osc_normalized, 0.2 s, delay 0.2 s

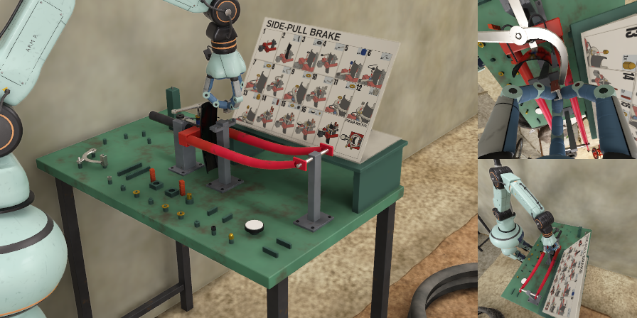R 439 -298 207, 6 -2 -100, 49 -87 4, 4, tips 0 -10 132, 12 7 132, -6 3 132. Base. Camera -912 -1121 826, 78 46 -43, 50 -87 -3

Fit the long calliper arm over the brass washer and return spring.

[0.001, -0.001, -0.028, 0.000, 0.000, 0.000, 1.00, 0.000, 0.000, 0.000, 0.000, 0.000, 0.000, -0.006, 0.001, 0.007, 0.000, 0.000, 0.000]
